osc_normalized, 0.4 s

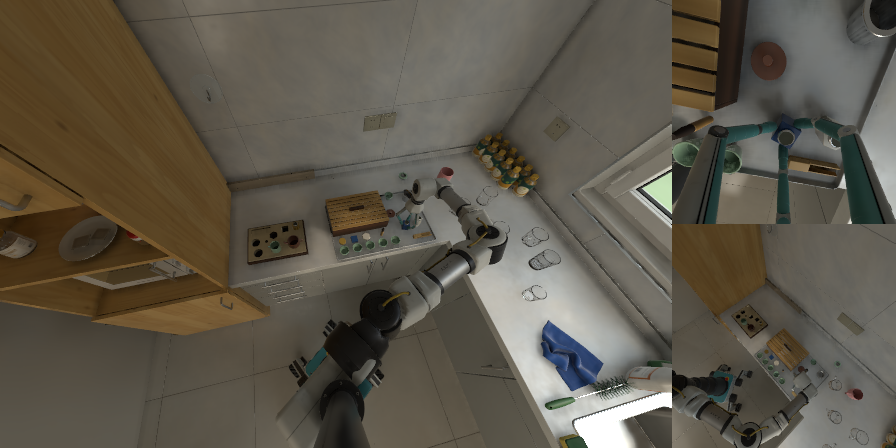R 213 -762 46, -1 0 -100, -78 -62 0, 32, tips 0 -19 199, 22 11 201, -22 11 201. Base. Head -46 59. Camera 46 -62 1074, 36 -37 -86, -72 -70 0

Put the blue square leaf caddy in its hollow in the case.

[0.001, 0.000, 0.017, 0.000, 0.000, 0.000, 0.83, 0.000, 0.049, -0.022, -0.082, -0.046, -0.039, 0.086, -0.049, -0.042, 0.000, 0.000, 0.000, 0.000, 0.000]
